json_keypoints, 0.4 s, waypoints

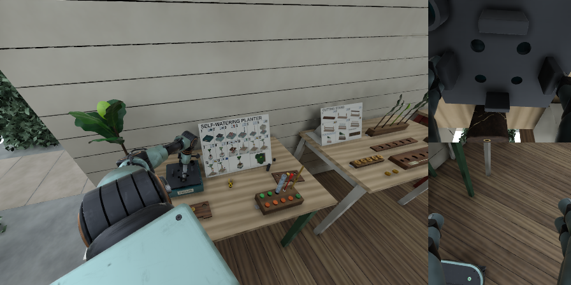R 305 -245 955, 78 7 -63, 17 -98 11, 126, tips 0 -75 146, 12 74 147, -12 74 147. L 314 673 899, -24 10 -97, -40 -92 0, 122, tips 0 70 146, 12 -69 147, -12 -69 147. Base. Head 53 39. Camera 101 70 1608, 46 63 -63, 80 -59 0
{"right": {"points": [212.0, -252.7, 1030.1, 292.8, -173.1, 947.3, 317.6, -316.2, 962.7], "thumb": [0.0, -74.9, 145.6], "index": [11.5, 73.7, 146.7], "middle": [-11.5, 73.7, 146.7]}, "left": {"points": [342.6, 660.8, 1014.8, 285.7, 607.9, 899.0, 342.1, 738.2, 898.9], "thumb": [0.0, 69.7, 146.1], "index": [11.5, -69.4, 146.9], "middle": [-11.5, -69.4, 147.0]}, "base": [0.0, 0.0, 0.000], "head": [0.934, 0.679]}

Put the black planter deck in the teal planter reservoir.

{"right": {"points": [212.2, -252.9, 1030.0, 293.0, -173.2, 947.2, 317.8, -316.4, 962.5], "index": [11.5, 73.6, 146.8], "middle": [-11.5, 73.6, 146.8]}, "left": {"points": [346.5, 661.9, 1008.6, 289.8, 614.2, 894.8, 339.1, 731.4, 892.2], "thumb": [0.0, 43.5, 150.4], "index": [11.5, -49.0, 151.1], "middle": [-11.5, -47.9, 151.2]}}
